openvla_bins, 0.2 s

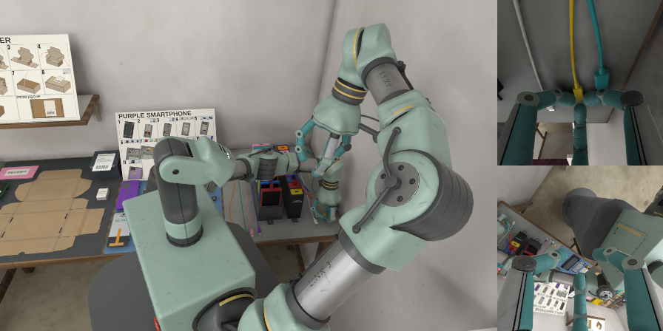R 142 -6 677, -25 79 55, -89 3 -45, 43, tips 0 -30 147, 26 15 146, -26 15 147. L 310 213 1285, 2 89 46, 79 -29 54, 8, tips 0 14 133, 11 -9 133, -7 -4 130. Base. Camera 1002, 2 -75 -66

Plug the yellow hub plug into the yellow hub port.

128 128 128 128 128 128 78 128 128 128 128 128 128 128 128 128 128 127 127 128 128 128 0 128 128 128 128 128 128 128 128 128 128 128 128
